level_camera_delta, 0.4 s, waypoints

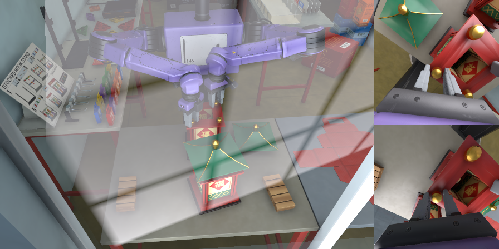R -10 762 812, 0 100 0, 65 0 76, 33. L 95 762 927, 0 100 0, -85 0 -52, 34. Base. Camera 971, -3 69 72, 100 4 0

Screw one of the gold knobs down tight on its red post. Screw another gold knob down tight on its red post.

R500500500500372500500 L500500500500372500500 B500500500
